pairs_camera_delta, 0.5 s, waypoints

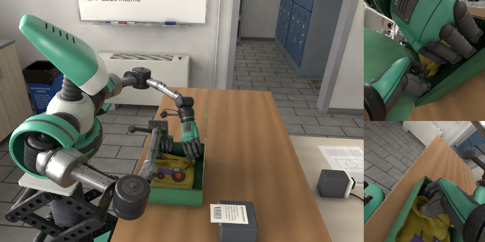R -95 143 1264, -2 88 47, 9 -47 88, 22, tips 15 28 124, 21 65 125, 4 65 125, -13 66 122, -28 67 109. L 44 139 1262, 31 85 43, 13 -48 87, 23, tips 15 -28 125, 21 -66 125, 4 -66 125, -12 -66 122, -28 -68 109. Base. Camera 1597, 1 -87 -49

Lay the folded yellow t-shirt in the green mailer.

R: position x=+0 y=-10 z=-3 rotation rx=-0.4 ry=-0.2 rz=+0.3 grip=+1 thumb thumb_x=+0 thumb_y=-1 thumb_z=+0 index index_x=+0 index_y=+0 index_z=+0 middle middle_x=+0 middle_y=+1 middle_z=+0 ring ring_x=+0 ring_y=+0 ring_z=+0 little little_x=+0 little_y=+0 little_z=+0 | L: position x=-2 y=-9 z=-5 grip=+1 thumb thumb_x=+0 thumb_y=+1 thumb_z=+0 index index_x=+0 index_y=+0 index_z=+0 middle middle_x=+0 middle_y=+0 middle_z=+0 ring ring_x=+0 ring_y=-1 ring_z=+0 little little_x=+0 little_y=+0 little_z=+0 | base forward=+0 left=+1 turn_left=+0.0
